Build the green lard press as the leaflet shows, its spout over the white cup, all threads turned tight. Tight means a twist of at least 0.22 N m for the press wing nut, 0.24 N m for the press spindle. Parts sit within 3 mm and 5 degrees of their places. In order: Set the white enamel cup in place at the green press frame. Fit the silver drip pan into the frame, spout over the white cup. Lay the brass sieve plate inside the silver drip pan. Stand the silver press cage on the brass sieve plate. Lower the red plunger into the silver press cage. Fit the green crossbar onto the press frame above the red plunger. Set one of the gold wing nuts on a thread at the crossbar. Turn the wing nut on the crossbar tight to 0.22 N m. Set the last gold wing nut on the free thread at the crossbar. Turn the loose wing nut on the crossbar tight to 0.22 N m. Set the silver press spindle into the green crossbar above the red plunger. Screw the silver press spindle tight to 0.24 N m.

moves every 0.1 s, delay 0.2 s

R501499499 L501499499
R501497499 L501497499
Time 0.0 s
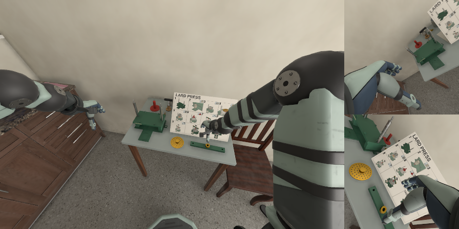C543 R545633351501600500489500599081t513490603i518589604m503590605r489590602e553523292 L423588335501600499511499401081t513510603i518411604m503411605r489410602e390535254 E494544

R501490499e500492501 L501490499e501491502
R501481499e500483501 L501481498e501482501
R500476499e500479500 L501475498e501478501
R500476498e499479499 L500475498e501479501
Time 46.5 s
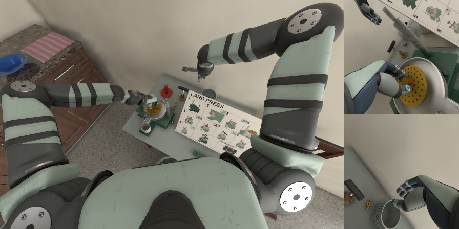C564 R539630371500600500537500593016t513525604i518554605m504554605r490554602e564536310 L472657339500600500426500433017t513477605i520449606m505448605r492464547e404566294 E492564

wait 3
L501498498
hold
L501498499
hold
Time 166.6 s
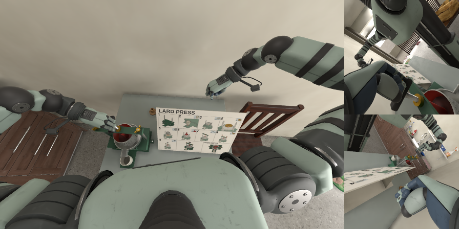C564 R545615328500600500403499474000t517537567i515540604m505537563r492534555e609548286 L437614288528596493407529523000t517463568i513452607m505463562r492466555e372561242 E492564

L490500501i503519494
L489499501i503518494
L489499502i504522493
L489500503i504523492
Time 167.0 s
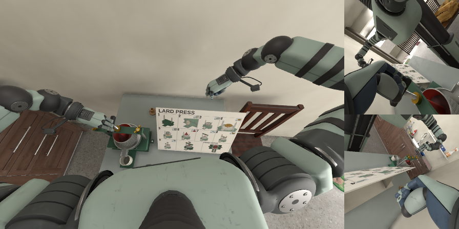C564 R545615328499600500403499474000t517537567i515540604m505537563r492534555e608548286 L435614289528596492407529524000t517463568i513448607m505463562r491466555e371561242 E492564

L497501500i504524491
Li504526491
Li503524491
Li502522491
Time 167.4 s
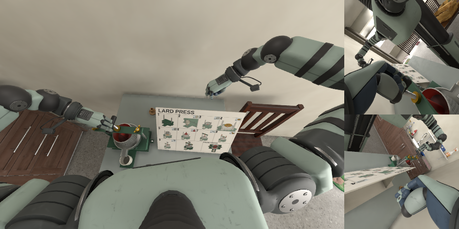C564 R545615328499600500403499474000t517537567i515540604m505537563r492534555e608548287 L435614289528596492407529524000t517463568i515451607m505463562r491466555e371561242 E492564

Li503521492
hold
L494500502
L498500501
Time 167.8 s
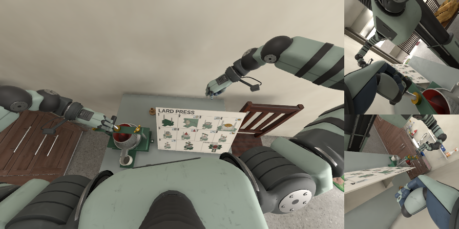C564 R545615328499600500403499474000t517537567i515540604m505537563r492534555e608548287 L435614289528596492407529524000t517463568i513452607m505463562r491466555e371561242 E492564

L504499500i504520492
L508499499i504519492
L510498498
L508492498i502511495
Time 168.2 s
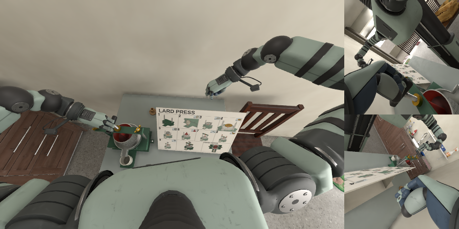C564 R545615328500600500403500474000t517537567i515540604m505537563r492534555e608548286 L437614288528596492407529524000t517463568i514457605m505463562r491466555e372561242 E492564

L505485498i502509495
L502481498
L500482498i500500501
L500488498i498492504
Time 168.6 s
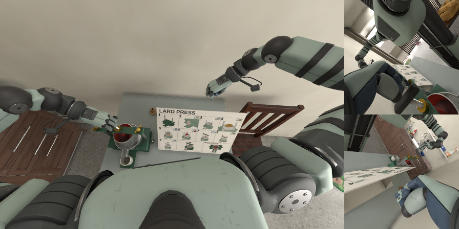C564 R545615328500600500403500474000t517537567i515540604m505537563r492534555e609548286 L441610288528596493407529523000t517463568i516470599m505463562r491466555e373561242 E492564

Li498491505
hold
Li499495502
hold
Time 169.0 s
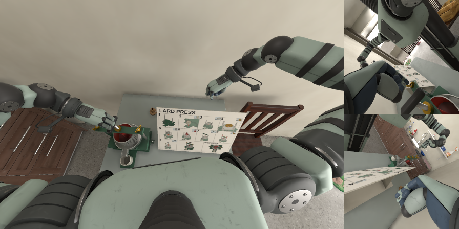C564 R545615328500600500403500474000t517537567i515540604m505537563r492534555e609548286 L441606288528596493407529523000t517463568i515463603m505463562r491466555e373560241 E492564

hold
L501500499
hold
L501499499
L501499499
hold
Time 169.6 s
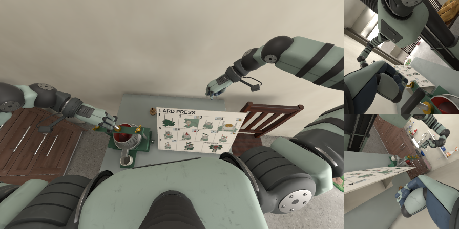C564 R545615328500600500403500474000t517537567i515540604m505537563r492534555e609548286 L441606288528596492407529523000t517463568i514460605m505463562r491466555e373560241 E492564

hold
L498494505501498500500
L495488513501495501500
L492487524501491503500
L489490533501487505500
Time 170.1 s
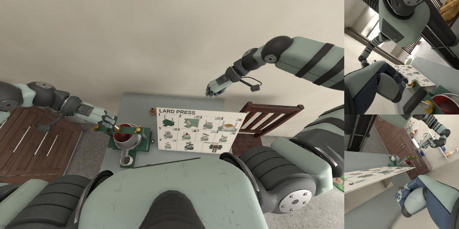C564 R545615328500600500403500474000t517537567i515540604m505537563r492534555e609548286 L440604290528596494407529522000t517463568i514460605m505463562r491466555e373559241 E492564

L486493541501483507500
L484495546500479509500
L484496547500478509500
L485497547500478509500
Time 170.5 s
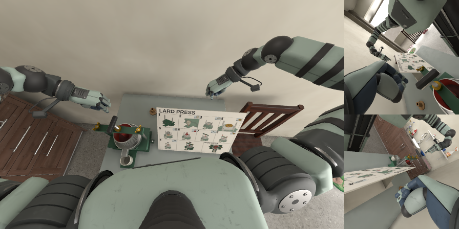C564 R545615328500600500403500474000t517537567i515540604m505537563r492534555e609548286 L435601306520598500402520501000t517463568i514460605m505463562r491466555e374554245 E492564

L485497545499479508500
L486497542498481507500e512490526
L488498536499485506500e512492524
L489499532499489505500
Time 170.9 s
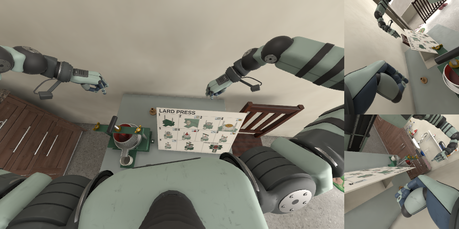C564 R545615328500600500403500474000t517537567i515540604m505537563r492534555e609548286 L428600326507600502405507470000t517463568i514460605m505463562r491466555e379547254 E492564

L492499524499492503500
L495499516500495502500
L497499507
L499499501
